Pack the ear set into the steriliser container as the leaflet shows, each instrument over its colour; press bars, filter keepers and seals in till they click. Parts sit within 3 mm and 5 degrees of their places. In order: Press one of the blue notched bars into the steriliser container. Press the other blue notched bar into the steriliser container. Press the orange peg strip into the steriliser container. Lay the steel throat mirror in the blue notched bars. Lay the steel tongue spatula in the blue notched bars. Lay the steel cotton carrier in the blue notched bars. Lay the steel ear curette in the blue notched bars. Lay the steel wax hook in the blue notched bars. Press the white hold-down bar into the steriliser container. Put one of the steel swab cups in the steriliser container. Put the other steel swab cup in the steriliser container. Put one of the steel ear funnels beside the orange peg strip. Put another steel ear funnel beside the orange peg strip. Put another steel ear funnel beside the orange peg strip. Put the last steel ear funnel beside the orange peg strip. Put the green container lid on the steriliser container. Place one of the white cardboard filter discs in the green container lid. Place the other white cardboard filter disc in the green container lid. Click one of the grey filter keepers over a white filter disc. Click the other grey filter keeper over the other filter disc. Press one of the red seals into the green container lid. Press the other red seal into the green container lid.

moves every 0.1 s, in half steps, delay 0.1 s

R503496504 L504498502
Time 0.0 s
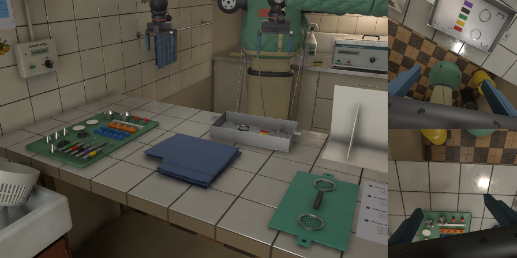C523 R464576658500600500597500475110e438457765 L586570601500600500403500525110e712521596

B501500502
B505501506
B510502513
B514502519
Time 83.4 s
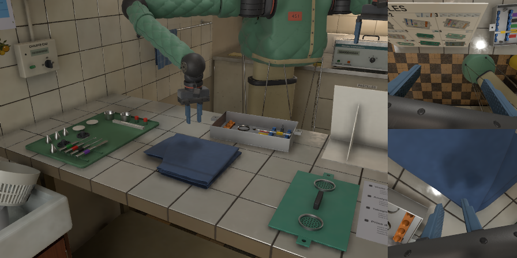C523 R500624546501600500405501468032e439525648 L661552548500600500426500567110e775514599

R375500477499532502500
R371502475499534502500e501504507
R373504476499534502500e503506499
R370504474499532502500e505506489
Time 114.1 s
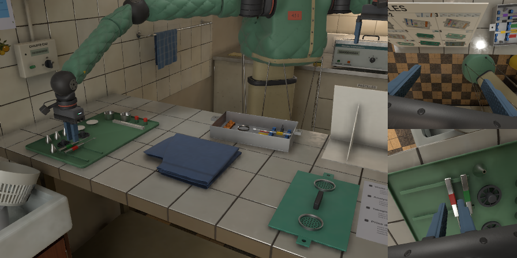C523 R391636534500600500414500550020e442527639 L661552548500600500426500567110e776514600

R504514502
R504520502500498500500
R503524504
R503522504
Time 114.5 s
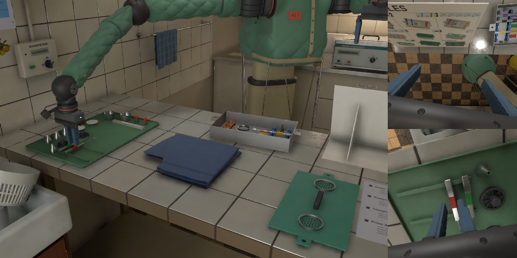C523 R391641533500600500413500550020e442528637 L661552548500600500426500567110e776514600

R503518504
R503512504
R503506504
hold
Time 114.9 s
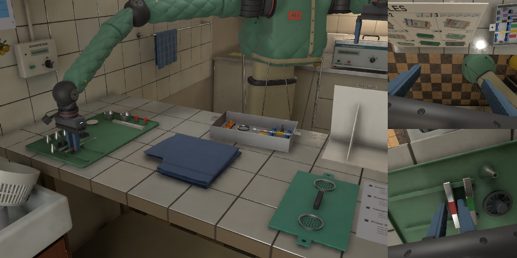C523 R391645534500600500413500549020e443529634 L661552548500600500426500567110e776514600

hold
R503494504500500500480
hold
hold
hold
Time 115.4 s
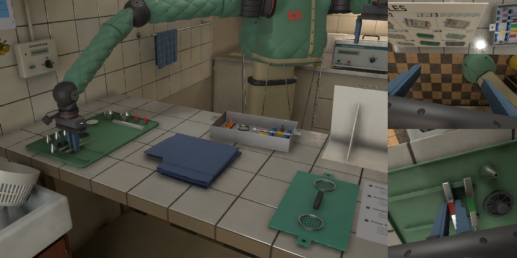C523 R391646534500600500413500549011e443530634 L661552548500600500426500567110e776514600

hold
hold
R501484503
R501470503
R504446505
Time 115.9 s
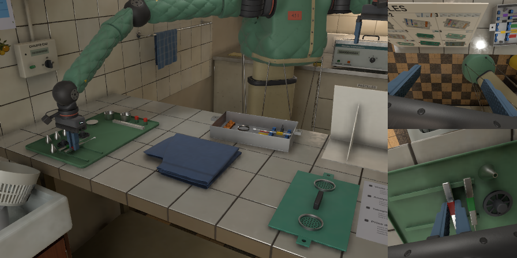C523 R391644533500600500413500549011e443529634 L661552548500600500426500567110e776514600

R510428507
R522420509500496500500
R542420510500490500500
R573438515500482500500
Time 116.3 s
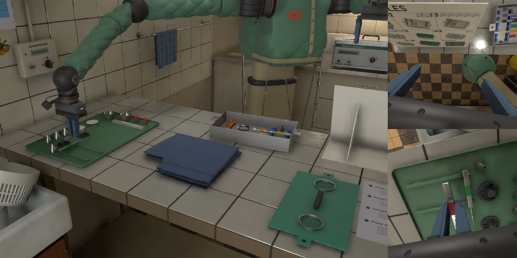C523 R394630534500600499412500547011e441526643 L661552548500600500426500567110e776514600

R602460521501478498500
R620480525501474498500
R629492525501470498500
R630498526501468498500e501504516
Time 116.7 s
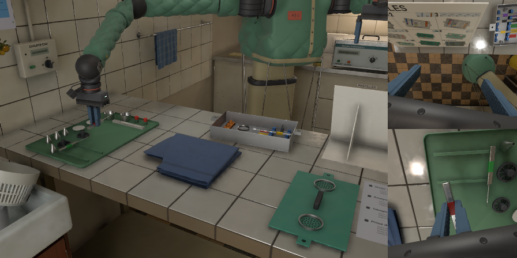C523 R416623538499600499405500531011e437523656 L661552548500600500426500567110e776514600

R630498526501470498500e499506511
R631498524501470498500e501504503
R632500527501470498500
R630500526501470498500
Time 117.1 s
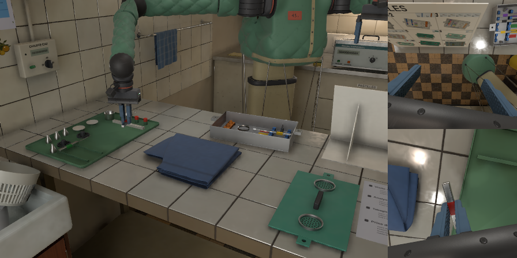C523 R443623543499600499400499509011e436523663 L661552548500600500426500567110e776514600

R634498528501470498500
R635498526501470498500
R633498525501468498500
R630500526501470498500e507508463
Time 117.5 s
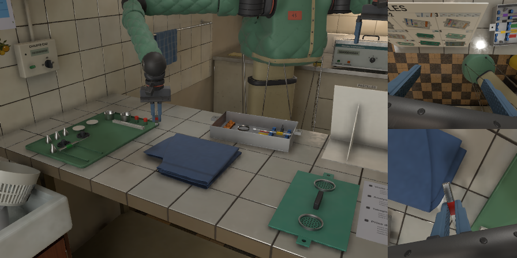C523 R472623549500600500401500486011e436522663 L661552548500600500426500567110e776514600

R630500526500470500500e508512457
R633500525500470500500
R630500526501470498500
R629504528501470498500
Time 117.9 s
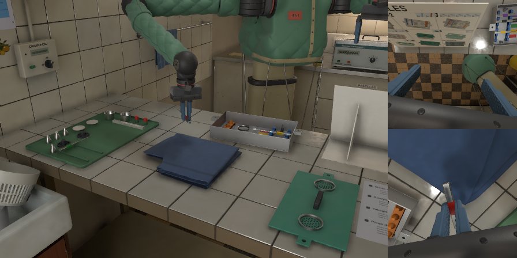C523 R500623554499600500407499464011e437524657 L661552548500600500426500567110e776514599

R629502525500470500500
R630504526500470500500
R632504527501470498500
R628504527501470498500
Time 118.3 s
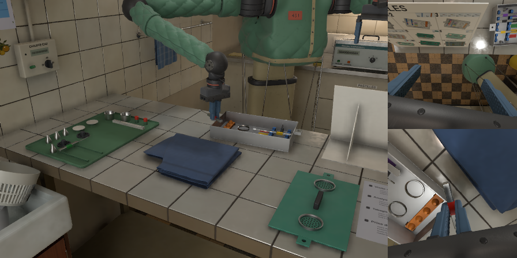C523 R527625559499600500417499444011e440525643 L661552548500600500426500567110e775514599

R630504526500470500500e539516392
R630508526500470500500e551516382
R630506526500470500500e559518380
R630508526500470500500e566522379
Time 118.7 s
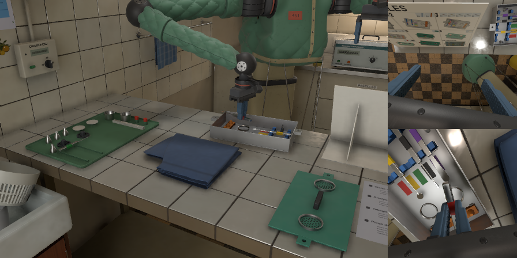C523 R555627564500600500432500427011e448529622 L661552548500600500426500567110e775514599

R628508527501470498500e573524383
R620508525501472498500e579526390
R604506521500476500500e573524405
R585504519498480499500e567518422
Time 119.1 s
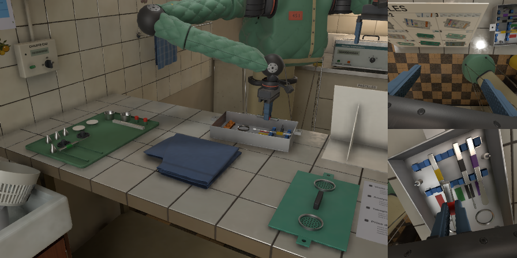C523 R581629569500600500448500414011e463533599 L661552548500600500426500567110e775514599

R566502516498484499500
R546500512500490500500
R527500509500494500500
R513498505
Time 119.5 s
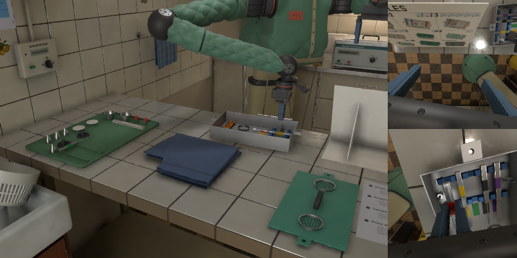C523 R593630571500600500458500409011e474537586 L661552548500600500426500567110e775514599

hold
hold
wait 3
R501498503
hold
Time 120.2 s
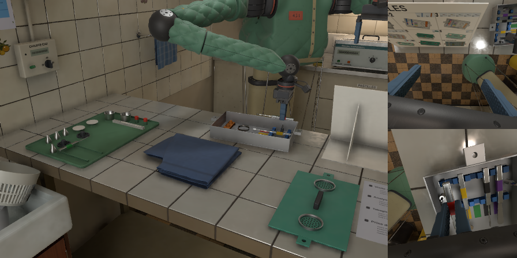C523 R594631571500600500458500409011e475537585 L661552548500600500426500567110e775514599

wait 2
R501508503
R501522503
R501538503
R501548503
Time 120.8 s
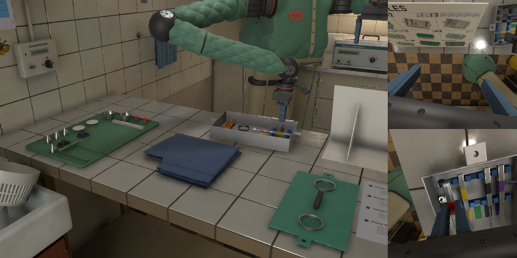C523 R594633571500600500458500409011e476538585 L661552548500600500426500567110e775514599

R502544501e514520489
R502534501e514514489
R501522503e511510492
R500514504
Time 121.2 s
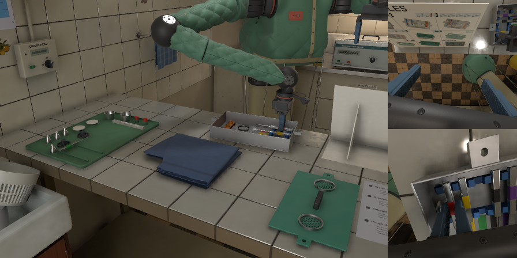C523 R594643571500600500458500409011e477542584 L661552548500600500426500567110e775514599

R501506503
hold
hold
R501498503500500500510
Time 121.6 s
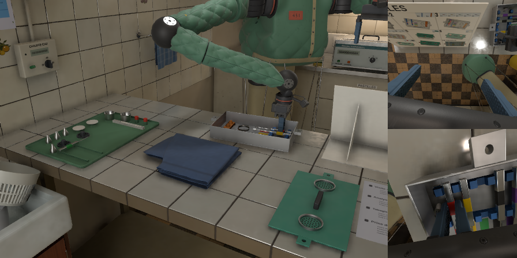C523 R594645571500600500458500409011e478543584 L661552548500600500426500567110e775514599

R501498503500500500504
hold
hold
R503496504
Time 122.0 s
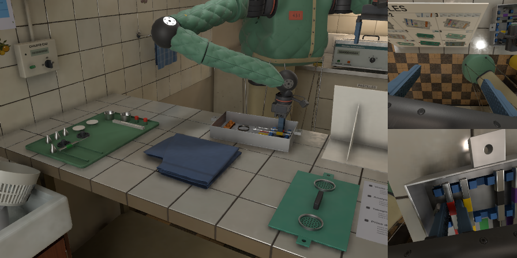C523 R594645571500600500458500409015e478543584 L661552548500600500426500567110e775514599

R503486504
R503472504
R501450503
R499432502
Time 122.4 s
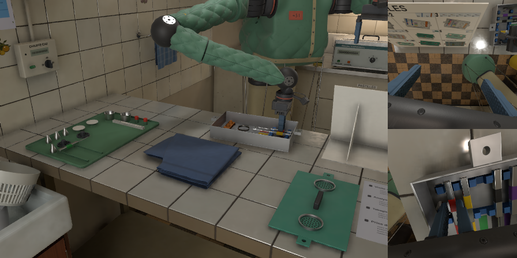C523 R594641572500600500458500409015e477543584 L661552548500600500426500567110e775514599

R489420499500502500500e484462510
R472424497500506500535e472462524
R438444493502514501500e449464551
R405466488502522501500
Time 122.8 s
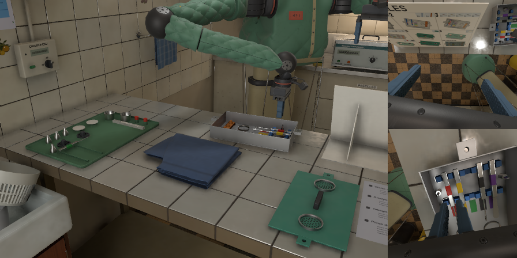C523 R590626571500600500455500411018e472535588 L661552548500600500426500567110e775514599

R385484484500526500500
R376494484500528500500
R372498482499530502500
R373498480499530502500
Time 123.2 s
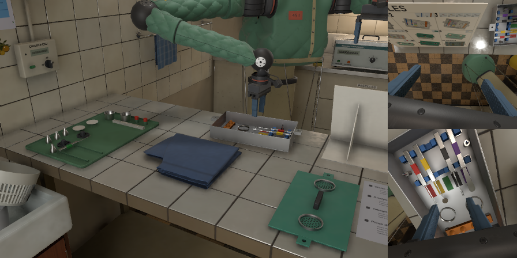C523 R564623567501600500439501421050e455530610 L660552548500600500426500567110e775514599

R377498482499528502500
R377496482500528500500
R377496482500528500500
R375498481499528502500
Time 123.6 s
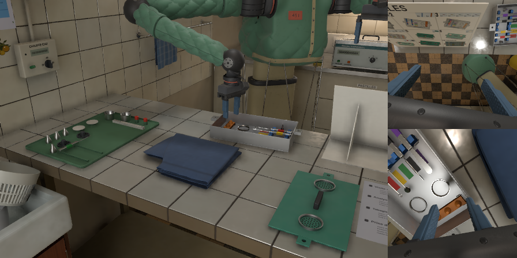C523 R537623562501600500423501436050e443527634 L661552548500600500426500567110e775514599

R374498483499528502500
R376496484499528502500
R377496482500528500500e490498551
R378496480500528500500e492504541 Le493508492
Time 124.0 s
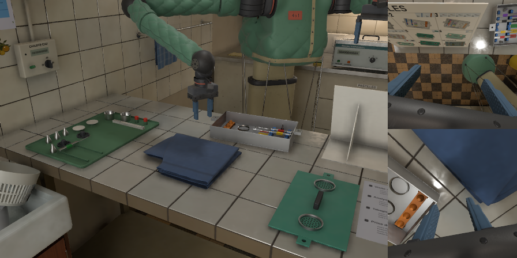C523 R509623558500600500411500454050e438523652 L661552548500600500426500567110e775514599

R372498482499528502500
R372498482499530502500
R373502485499530502500
R373500480499528502500
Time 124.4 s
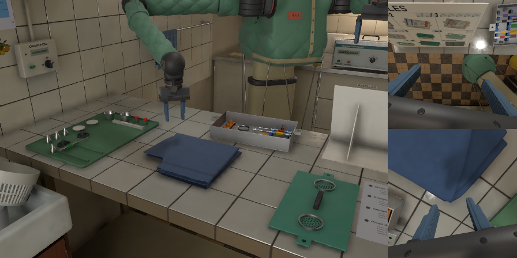C523 R481624553501600500403501475050e436523663 L661552548500600500426500567110e775514599

R377502482499526502500e501506498 Le491504491
R375502481499528502500e499508493
R375502481500530500500e502504483
R373506485500530500500e502506474
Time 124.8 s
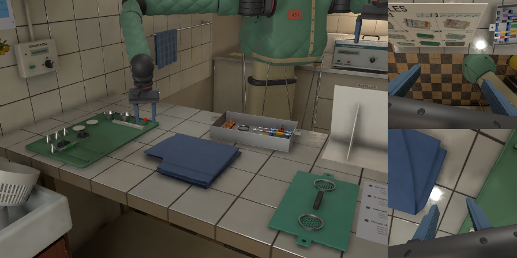C523 R454625549500600500400500495050e436523666 L661552548500600500426500567110e775514599

R375504481499528502500e504504466 Le492494494
R376506484499528502500e504502457
R374506483499528502500e507502447
R379506483499528502500e509508442
